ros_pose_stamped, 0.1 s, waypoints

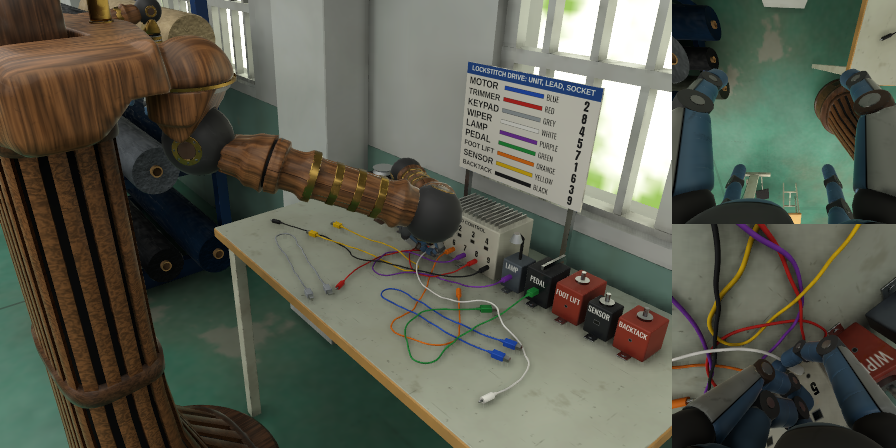R 754 -219 824, 34 -2 -94, 94 -7 34, 0, tips 0 33 125, 9 -1 163, 0 -29 68, -9 -1 163. L 400 650 1162, 0 0 -100, 67 -74 0, 195, tips 0 110 179, 110 0 179, 0 -110 179, -110 0 179. Base. Camera -351 -1149 1640, 57 69 -45, 77 -64 -2
right_pose: {position: {x: 0.7541, y: -0.2186, z: 0.8242}, orientation: {x: 0.723, y: 0.669, z: 0.118, w: 0.126}}
right_gripper: {position: 0.0000}
right_thumb: {thumb_x: 0.0000, thumb_y: 0.0326, thumb_z: 0.1250}
right_index: {index_x: 0.0092, index_y: -0.0013, index_z: 0.1631}
right_middle: {middle_x: -0.0004, middle_y: -0.0288, middle_z: 0.0680}
right_ring: {ring_x: -0.0088, ring_y: -0.0009, ring_z: 0.1631}
left_pose: {position: {x: 0.3995, y: 0.6500, z: 1.1616}, orientation: {x: 0.933, y: 0.360, z: 0.000, w: 0.002}}
left_gripper: {position: 0.1954}
left_thumb: {thumb_x: 0.0000, thumb_y: 0.1097, thumb_z: 0.1788}
left_index: {index_x: 0.1098, index_y: 0.0000, index_z: 0.1788}
left_middle: {middle_x: 0.0000, middle_y: -0.1097, middle_z: 0.1789}
left_ring: {ring_x: -0.1098, ring_y: 0.0000, ring_z: 0.1788}
base: {forward: 0.0000, left: 0.0000, turn_left: 0.000}

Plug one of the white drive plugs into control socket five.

right_pose: {position: {x: 0.7635, y: -0.2200, z: 0.8247}, orientation: {x: 0.720, y: 0.672, z: 0.120, w: 0.123}}
right_thumb: {thumb_x: 0.0000, thumb_y: 0.0335, thumb_z: 0.1230}
right_index: {index_x: -0.0042, index_y: -0.0013, index_z: 0.1522}
right_middle: {middle_x: 0.0008, middle_y: -0.0236, middle_z: 0.0537}
right_ring: {ring_x: 0.0038, ring_y: -0.0011, ring_z: 0.1530}
left_pose: {position: {x: 0.3994, y: 0.6495, z: 1.1624}, orientation: {x: 0.934, y: 0.358, z: -0.001, w: 0.002}}
base: {forward: 0.0004, left: -0.0001, turn_left: 0.001}
